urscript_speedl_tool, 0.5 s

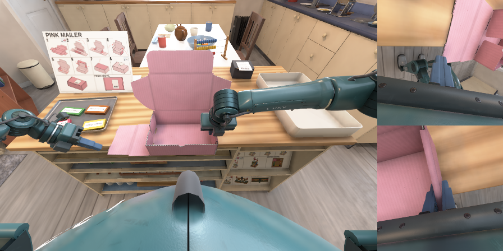R 95 426 351, 0 94 34, 100 -1 2, 9. L -339 443 291, 63 77 12, 77 -64 0, 0. Base. Head 0 48. Camera 1272, 0 74 67, 100 0 0

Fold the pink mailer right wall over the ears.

speedl(in_tool([0.000, 0.000, 0.001, 0.00, 0.00, 0.00]), a=5) # right
rq_move(255) # right
speedl(in_tool([-0.011, -0.041, 0.054, -0.02, 0.01, -0.03]), a=5) # left
rq_move(255) # left
set_base([0.000, 0.000, 0.000])
set_head([0.00, 0.00])
